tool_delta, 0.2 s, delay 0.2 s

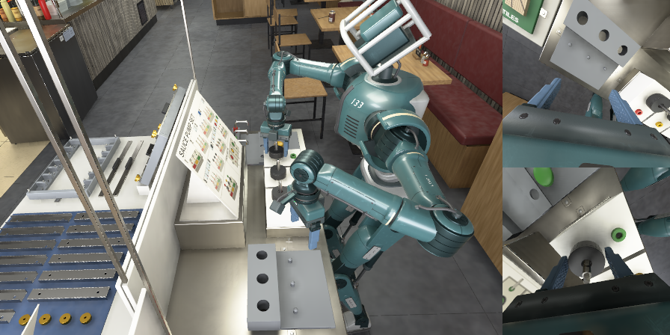R 56 753 1071, 0 100 0, 94 0 -34, 67. L 98 662 581, 0 100 -1, -34 1 94, 90. Base. Camera 913, -4 61 79, 100 6 0

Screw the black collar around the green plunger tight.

R500500500500500500481 L500500500500500500500
